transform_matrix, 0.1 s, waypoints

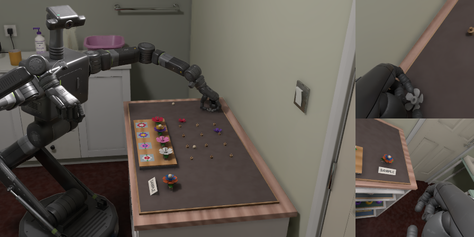R 400 -341 260, 0 0 -100, 100 0 0, 14, tips 17 27 106, 18 67 108, 6 43 74, -10 40 66, -21 39 60. L 588 500 10, 0 0 -100, -98 -20 0, 18, tips 16 -23 106, 17 -69 108, 6 -43 69, -10 -41 61, -22 -40 55. Base. Camera 1296 -1310 893, -40 81 -43, 89 45 2
right matrix: -0.001 1.000 0.000 0.400 1.000 0.001 0.004 -0.341 0.004 0.000 -1.000 0.260; gripper: 0.014; thumb: 0.017 0.027 0.106; index: 0.018 0.067 0.108; middle: 0.006 0.043 0.074; ring: -0.010 0.040 0.066; little: -0.021 0.039 0.060
left matrix: 0.195 -0.981 0.002 0.588 -0.981 -0.195 0.004 0.500 -0.003 -0.003 -1.000 0.010; gripper: 0.018; thumb: 0.016 -0.023 0.106; index: 0.017 -0.069 0.108; middle: 0.006 -0.043 0.069; ring: -0.010 -0.041 0.061; little: -0.022 -0.040 0.055
base: 0.000 0.000 0.000

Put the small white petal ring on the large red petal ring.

right matrix: 0.012 1.000 -0.001 0.400 1.000 -0.012 0.001 -0.341 0.001 -0.001 -1.000 0.260; ring: -0.010 0.041 0.066
left matrix: 0.204 -0.979 -0.004 0.585 -0.979 -0.204 -0.007 0.493 0.006 0.005 -1.000 0.062; gripper: 0.016; thumb: 0.016 -0.024 0.105; index: 0.017 -0.066 0.107; middle: 0.006 -0.044 0.070; ring: -0.010 -0.041 0.062; little: -0.021 -0.040 0.055
base: 0.000 -0.001 0.000
